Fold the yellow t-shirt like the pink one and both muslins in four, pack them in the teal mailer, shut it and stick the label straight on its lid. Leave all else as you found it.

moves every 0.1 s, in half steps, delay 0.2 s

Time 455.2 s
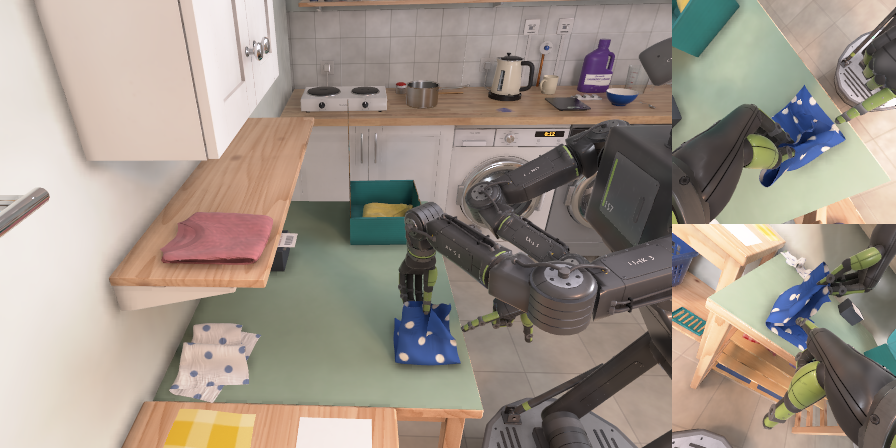C530 R593686441487599500401487504093t510484621i527644597m505540564r490538559l479538555e595633511 L545661444498589454496454411000t517459625i522446627m505451627r488453622l473451609e583606384

R500510469500500516500e525534470 L501484481518500499500
R497512474500500516500e527534476 L502488483518500499500
R494514477500500516500e526532481 L502492483516500500500
R494512477500500516500e526530481 L502492485518500499500
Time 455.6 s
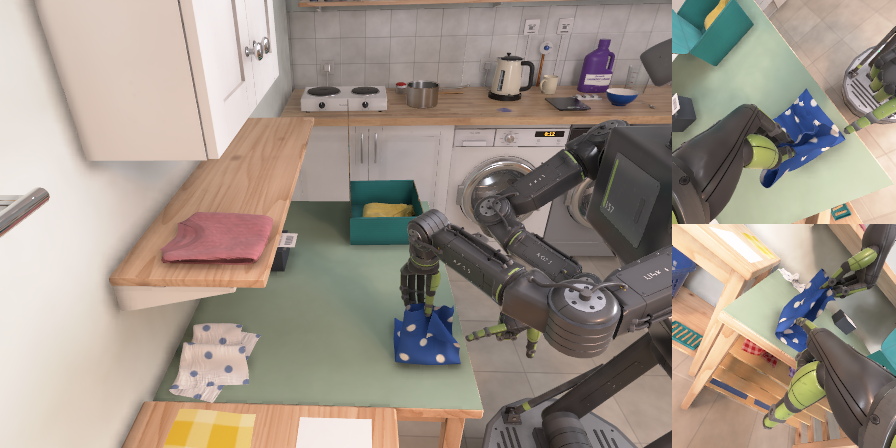C530 R592688433474597501404474504093t510484621i527644597m505540564r490538559l479538555e599639503 L545659440499594467496467406000t517459625i522446627m505451627r488453622l473451609e586608375

R494510479500500516500e526528483 L502492483518500499500
R494512479500500516500e526528483 L502492483518500499500
R495512481500500515500e527526484 L502492485516500500500
R497506488500500508500e516516491 L502494491
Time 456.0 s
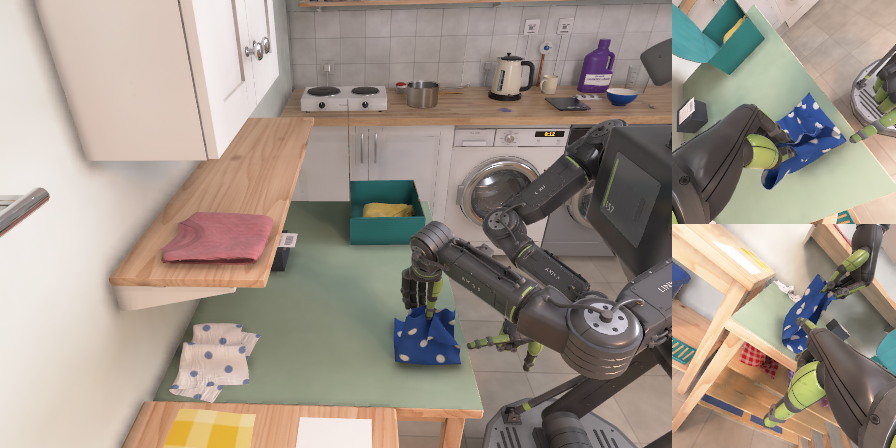C530 R590691428462593501407462503093t510484621i527644597m505540564r490538559l479538555e605646499 L545658436499598480496480402000t517459625i522446627m505451627r488453622l473451609e590610367

hold
L501498502500500500500
hold
hold
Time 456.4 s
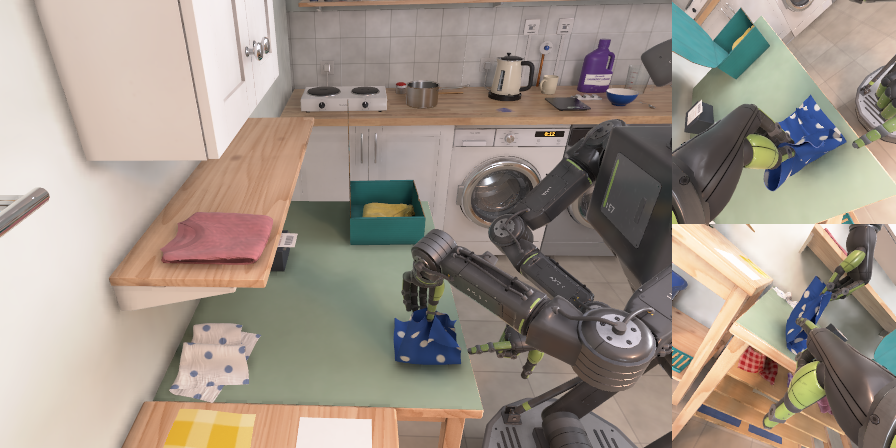C530 R589692425458591502409458503093t510484621i527644597m505540564r490538559l479538555e609649496 L545657435499599486496486401000t517459625i522446627m505451627r488453622l473451609e592611364

hold
hold
hold
L503496505
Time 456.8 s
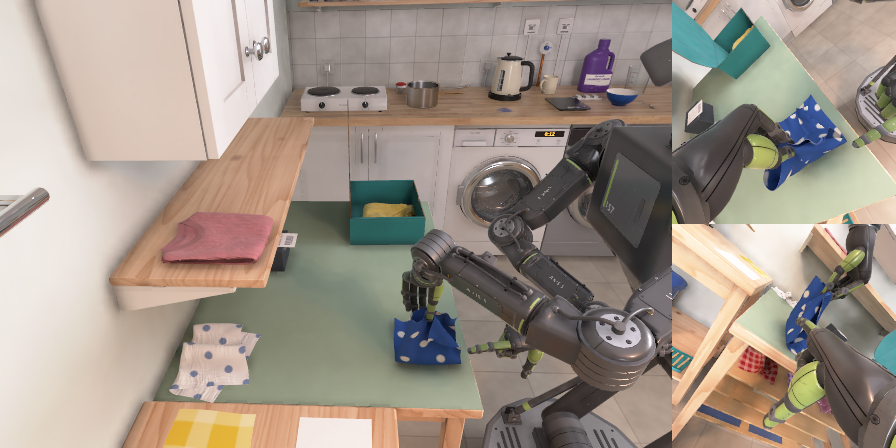C530 R589692425458591502409458503093t510484621i527644597m505540564r490538559l479538555e609649496 L545657435499599486496486401000t517459625i522446627m505451627r488453622l473451609e592612364

hold
hold
hold
hold
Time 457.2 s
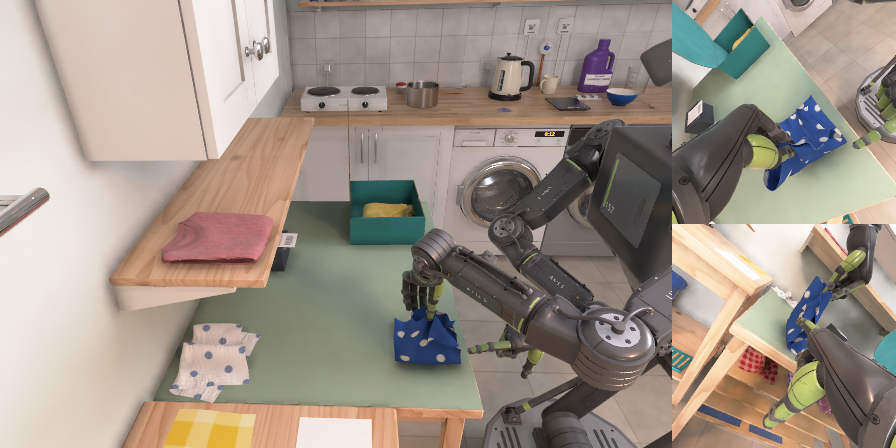C530 R589692425458591502409458503093t510484621i527644597m505540564r490538559l479538555e609649496 L545657435499599486496486401000t517459625i522446627m505451627r488453622l473451609e592611364

R490502503
R480508503501500502500e505508509
R476510504e509512510
R478510502e509510510
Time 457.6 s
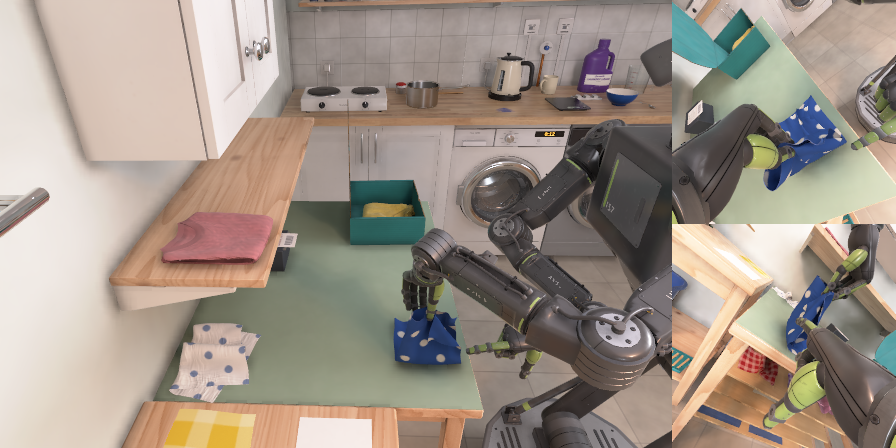C530 R587693425458591502409458503093t510484621i527644597m505540564r490538559l479538555e608649497 L545657435499599486496486401000t517459625i522446627m505451627r488453622l473451609e592611364

R476508502499500502500e506506509
R476510504e506508509
R477510506e506508509
R477508506e504508507
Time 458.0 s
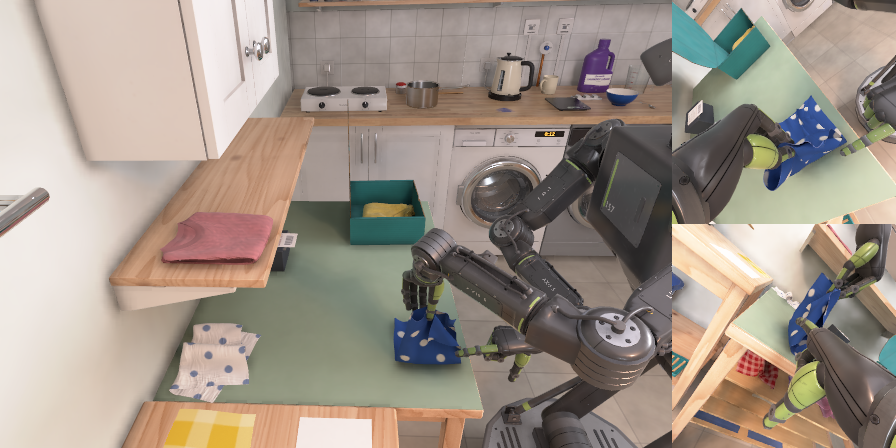C530 R582695426457590502410457504093t510484621i527644597m505540564r490538559l479538555e610651499 L545657435499599486496486401000t517459625i522446627m505451627r488453622l473451609e592611364

R477504506e504506507
R477504508e505506509
R477504508e505506509
R480504512e505506511
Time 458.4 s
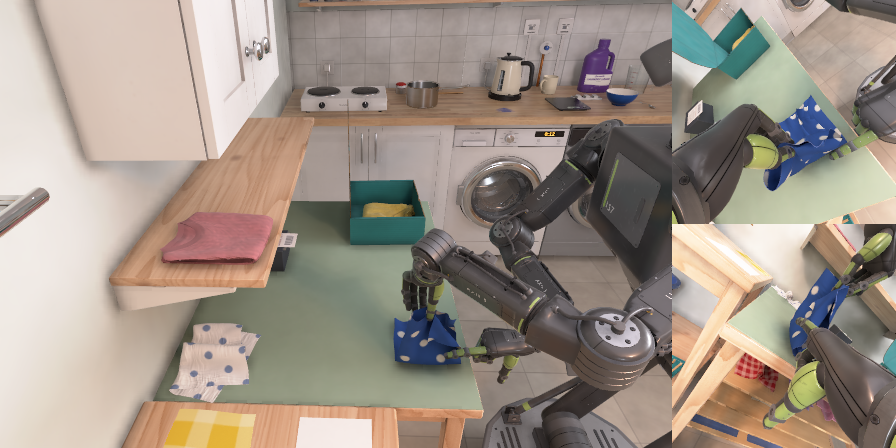C530 R576697426457590502410456504093t510484621i527644597m505540564r490538559l479538555e611653501 L545657435499599486496486401000t517459625i522446627m505451627r488453622l473451609e592611364

R488502518e507508517
R499498525e509510525
R504498530e510512528
R503496528501500502500e507510527
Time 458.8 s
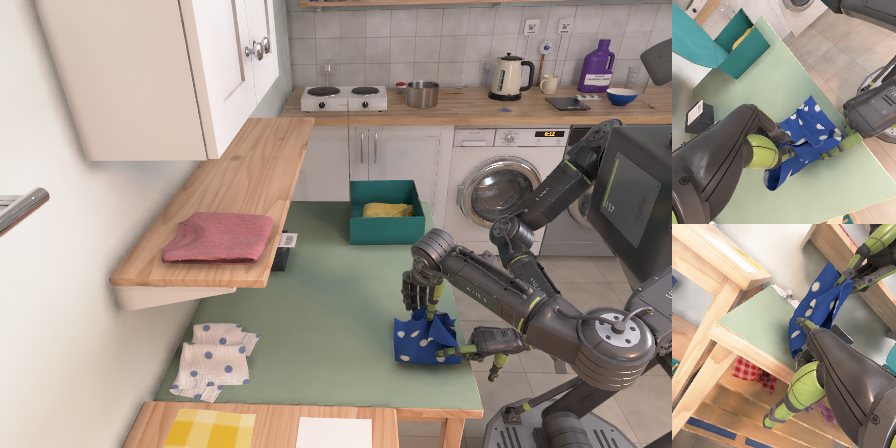C530 R572699429457590502410456504093t510484621i527644597m505540564r490538559l479538555e613654504 L545657435499599486496486401000t517459625i522446627m505451627r488453622l473451609e592611364

R502494524e504504522
R503488518
R503478510
R501472504
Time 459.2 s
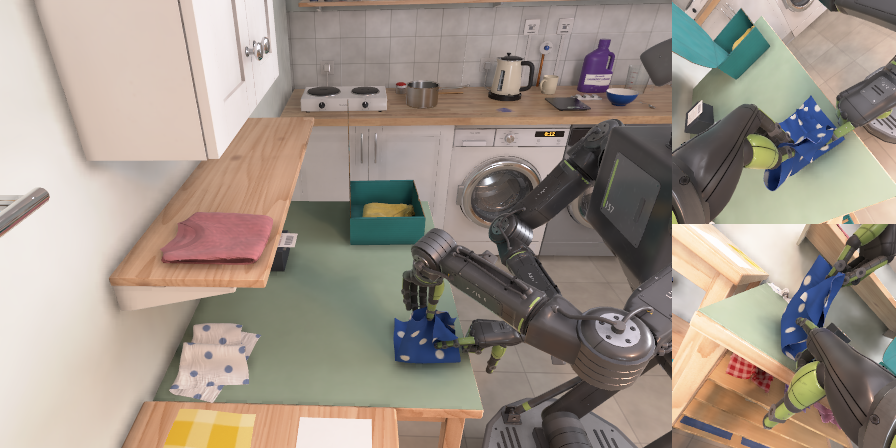C530 R573698435456590502410456504093t510484621i527644597m505540564r490538559l479538555e614656510 L545657435499599486496486401000t517459625i522446627m505451627r488453622l473451609e592611364

R500470500
R501472498
R503470497
R501472498
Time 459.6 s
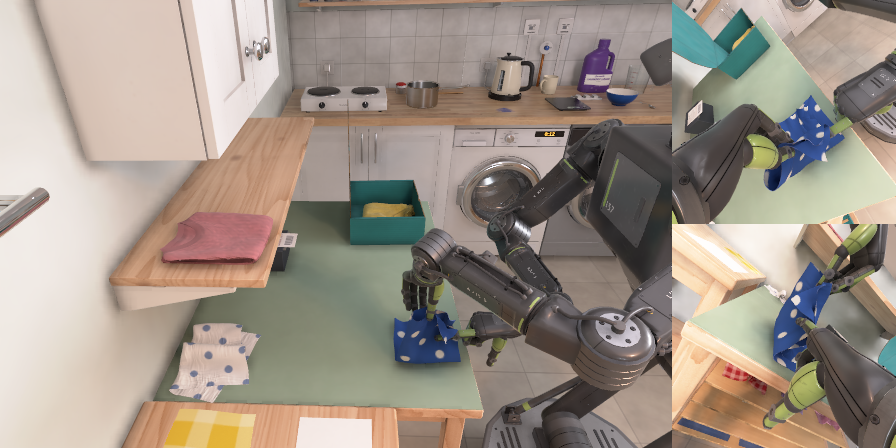C530 R573692435456590502410456504093t510484621i527644597m505540564r490538559l479538555e613655511 L545657435499599486496486401000t517459625i522446627m505451627r488453622l473451609e592611364

R502482499
R502494499
hold
hold
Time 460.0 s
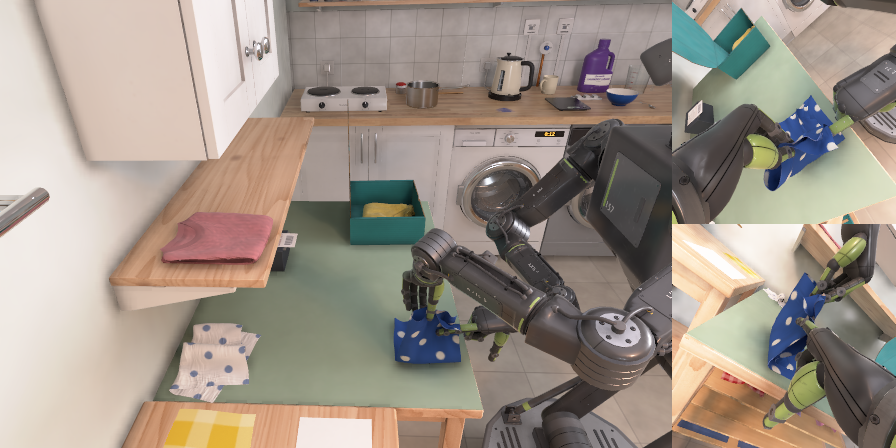C530 R573688434456590502410456503093t510484621i527644597m505540564r490538559l479538555e612654510 L545657435499599486496486401000t517459625i522446627m505451627r488453622l473451609e592611364

hold
R502500506 L503502512492500500500
R503500510 L504506522485500500500
R504500514 L503506526482500501500
R504500514e494496510 L502506524482500501500
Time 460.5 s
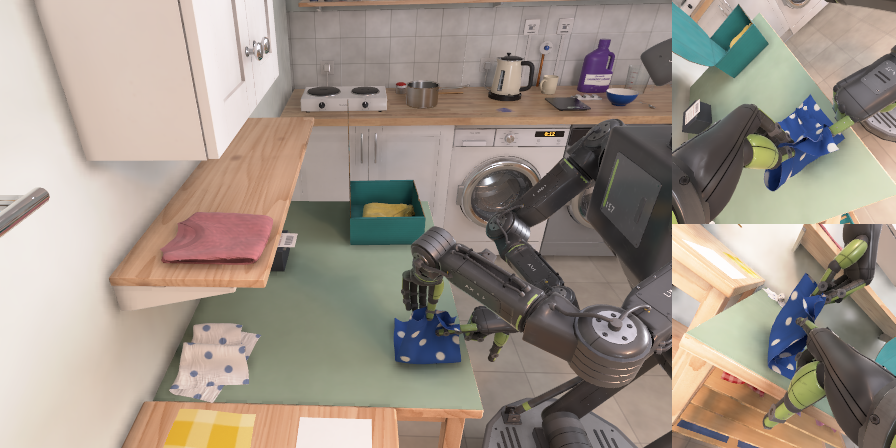C530 R573688435456590502410456504093t510484621i527644597m505540564r490538559l479538555e612654510 L545658436499598482496482402000t517459625i522446627m505451627r488453622l473451609e591611365

R503502512 L502506522482500503500
R503500510 L502506522482500503500e481484538
R503500512 L504508522482500501500
R503502512 L504508524482500501500
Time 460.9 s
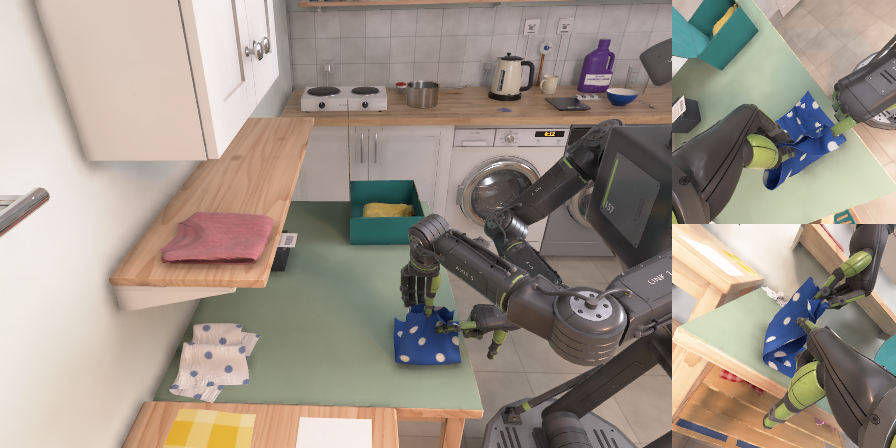C530 R573689437456590502410456504093t510484621i527644597m505540564r490538559l479538555e612654512 L545659441498595469496469405000t517459625i522446627m505451627r488453622l473451609e587609372

R503504512499500498500 L503512526482500501500
R503506512 L503514526482500501500
R502508514 L503518526482500503500
R502508514 L503520526482500503500
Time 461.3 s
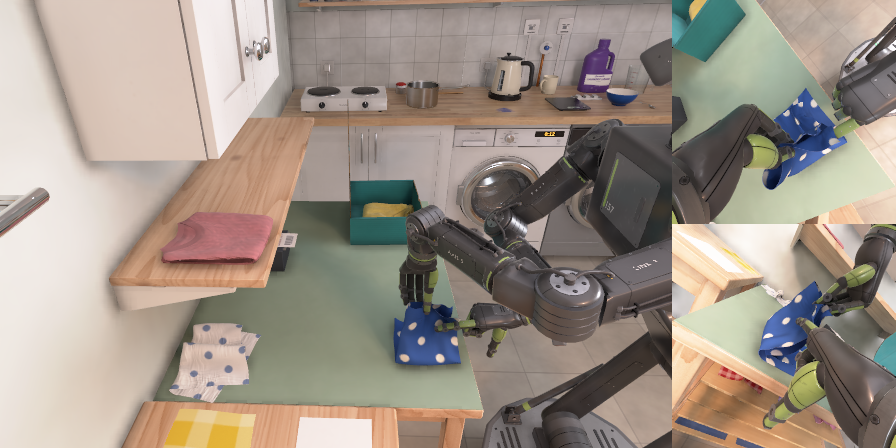C530 R573690439457590502410457504093t510484621i527644597m505540564r490538559l479538555e612654515 L546662445498590456496456410000t517459625i522446627m505451627r488453622l473451609e584607381

R504510514499500498500 L503520526480500501500
R504510514 L503520528482500501500
R504510514 L505520526482500501500
R504510514 L505522526482500501500
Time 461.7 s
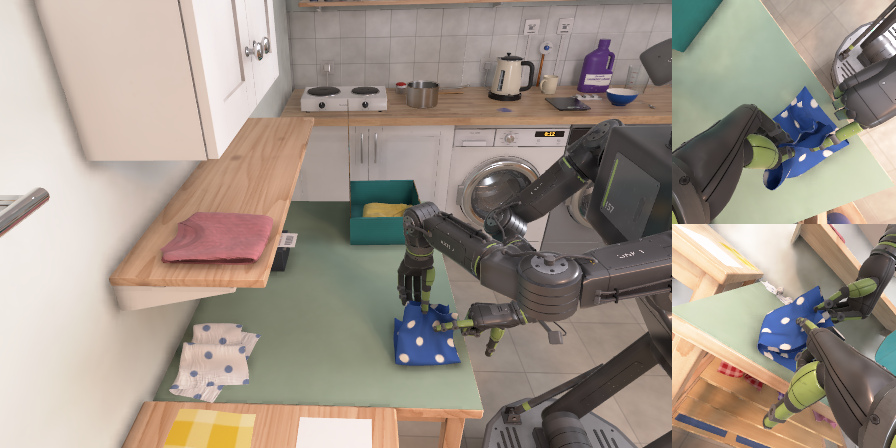C530 R574693442458591501410458504093t510484621i527644597m505540564r490538559l479538555e613655517 L546667450498583444497444417000t517459625i522446627m505451627r488453622l473451609e582607392

R504510514499500498500 L503528526482500503500
R504512515501500496500 L502534529482500503500
R503512520501500496500 L502536529482500501500
R503512518499500496500 L503534526484502500500
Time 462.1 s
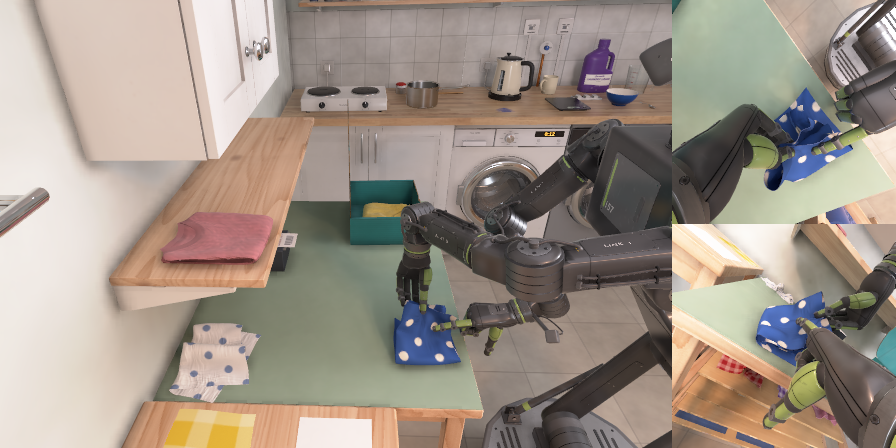C530 R574695445459591501409459504093t510484621i527644597m505540564r490538559l479538555e614656520 L546672456497574433498433426000t517459625i522446627m505451627r488453622l473451609e581609405

R503506512 L504520515490502501500
Re495494503
hold
hold
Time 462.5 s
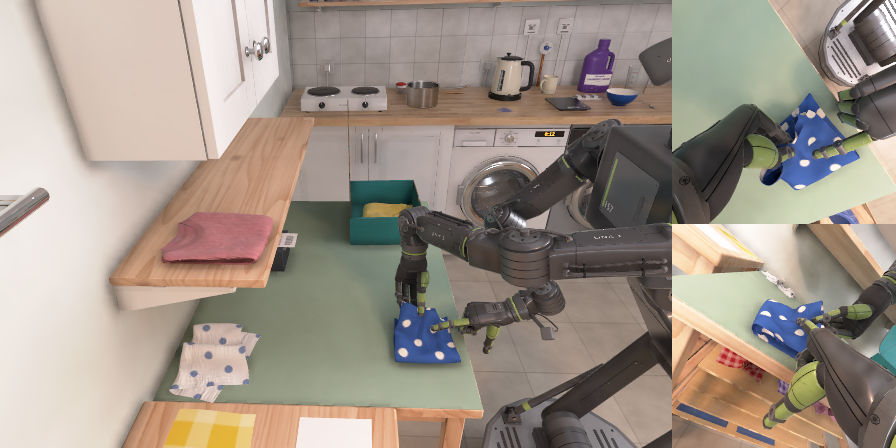C530 R574698448461592501408461504093t510484621i527644597m505540564r490538559l479538555e615656524 L546678460497567426497426433000t517459625i522446627m505451627r488453622l473451609e584612419

L501498498
hold
hold
hold
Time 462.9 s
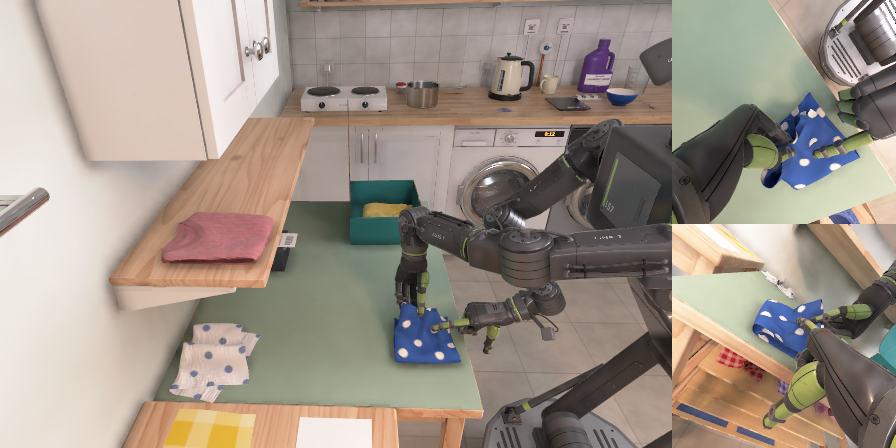C530 R574698448461592501408461504093t510484621i527644597m505540564r490538559l479538555e614655524 L546678460497567426497426433000t517459625i522446627m505451627r488453622l473451609e584612419

hold
L501498498
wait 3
R504496499500500494500 L503500503498500501500
R507494496501500487500 L504504507496500501500
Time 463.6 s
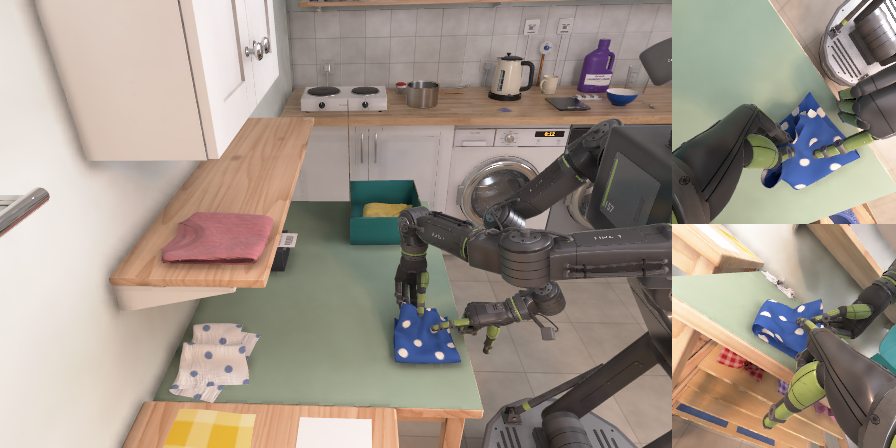C530 R574697448461592501408461504093t510484621i527644597m505540564r490538559l479538555e614655524 L546678460497567426497426433000t517459625i522446627m505451627r488453622l473451609e584612418

R508492498500500485500 L505508509496500501500
R508492498500500485500 L503508510496500501500
R508492498500500485500 L503506510
R507492496500500485500 L502506508496500501500
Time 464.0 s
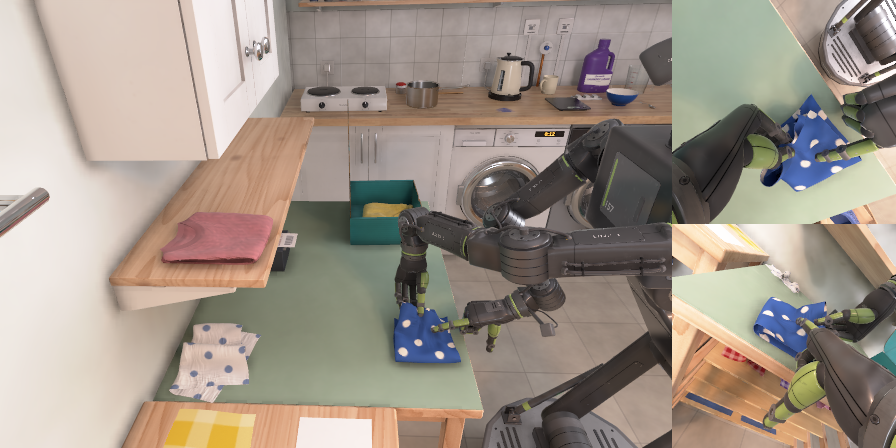C530 R576697448469595501405469504093t510484621i527644597m505540564r490538559l479538555e614655524 L546680461497565424498424435000t517459625i522446627m505451627r488453622l473451609e585613421

R508496498500500484500 L502506506
R506498498498500484500 L503506503498500501500
R506500500498500486500 L503508503498500501500e509518518
R506500500500500485500 L503508503496500499500
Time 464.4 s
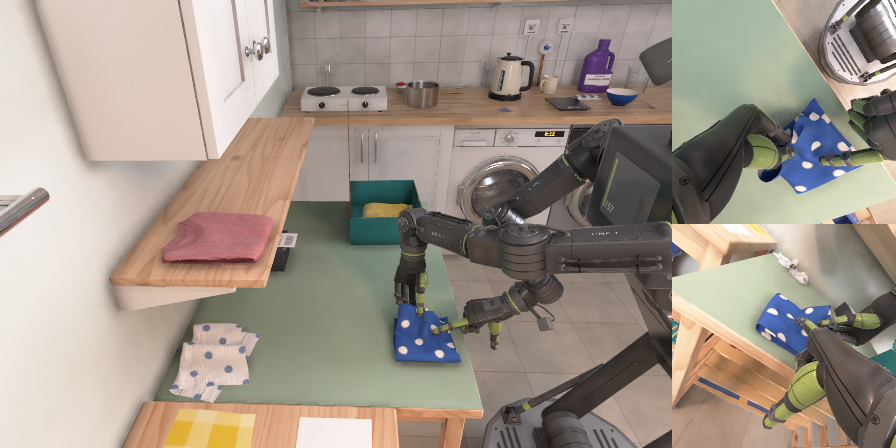C530 R577696447480598501402480504093t510484621i527644597m505540564r490538559l479538555e613654523 L546682463497564423498423436000t517459625i522446627m505451627r488453622l473451609e586614426

R506500498500500485500 L503506503
R506498498499500488500 L502504501498500501500
R506498498500500492500
L504500499
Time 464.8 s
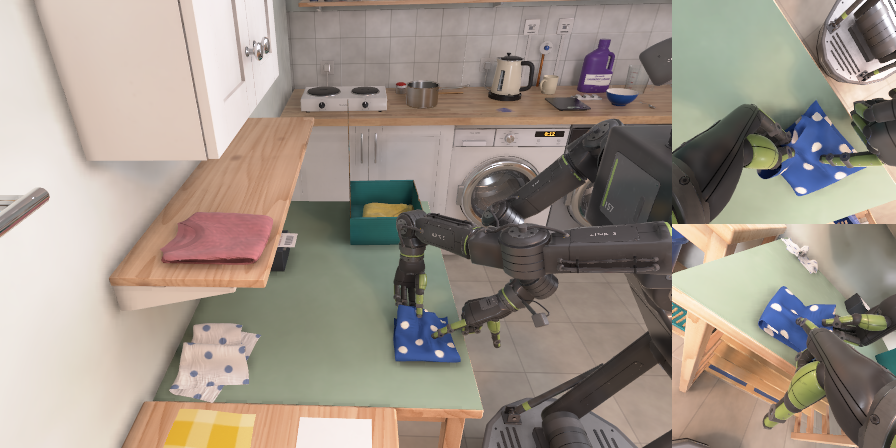C530 R579696448491600501400491504093t510484621i527644597m505540564r490538559l479538555e613654524 L546683464497562422498421438000t517459625i522446627m505451627r488453622l473451609e588616430

R501498498
hold
hold
hold
R502500499 L501496498t503464480i497523489m500511493r499499500l499498500
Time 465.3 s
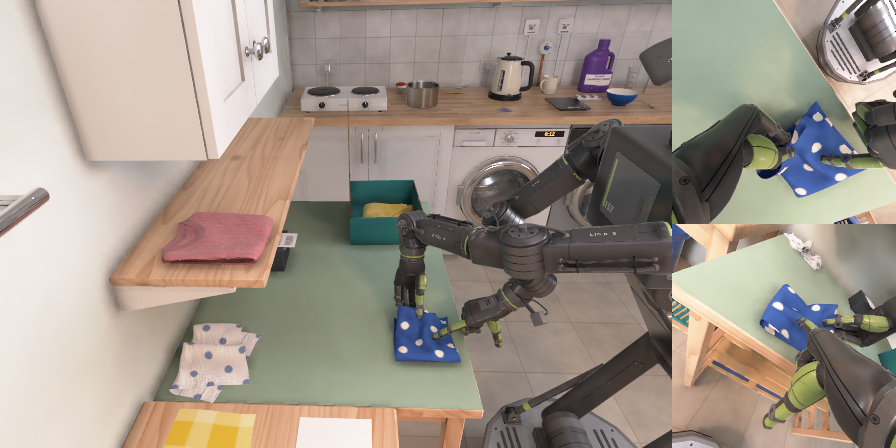C530 R579696447493600501400493504093t510484621i527644597m505540564r490538559l479538555e613654523 L546684464497562421498421438000t517459625i522446627m505451627r488453622l473451609e589617430

R500502500 L501494498t501482491i498510495m499500497r499492500l499495500
Lt499504498i499493499m499488500r500486500l499487501
R502502499 L504494499t498513500i499490499m499490498r500485500l500486500
R502502499 L504494499t499516501i500490499m500486500r500490500
R502502499 L502494499t499511501i500494500m500493500r500495500l501493499
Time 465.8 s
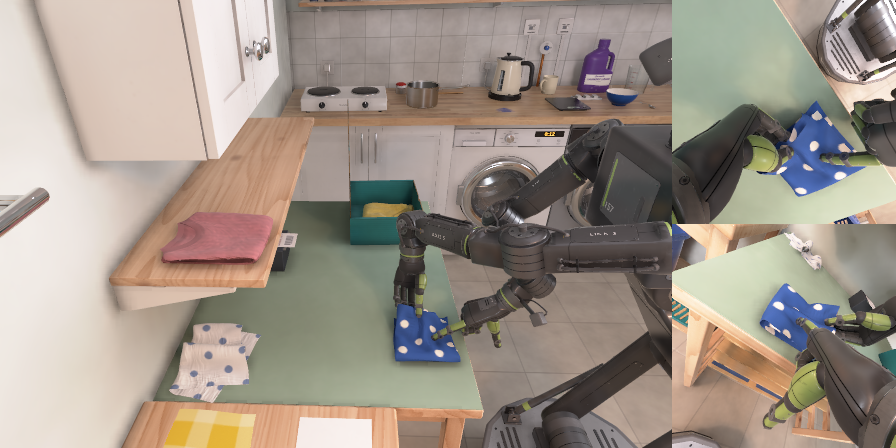C530 R579697447493600501400493504093t510484621i527644597m505540564r490538559l479538555e613654523 L546684464497562421498421438000t516459623i521443626m504444626r487442622l472442610e589616430

R502502499 L501494498t500503500i500499500
R502502499 L504494499l500498500
hold
hold
